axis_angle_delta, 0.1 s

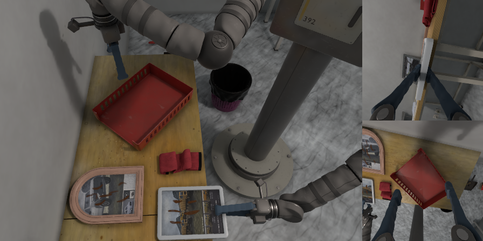R 467 -531 286, 0 0 -100, -56 -83 0, 124. L 627 -14 9, 58 -81 1, 1 -1 -100, 3. Camera 889 -7 901, -47 -29 -83, -55 84 1

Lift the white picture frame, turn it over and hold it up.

right position: 0.0 0.0 0.0
left position: -1.0 0.1 2.8; rotation: -0.82 -0.58 0.00 6.9; gripper: 0.0
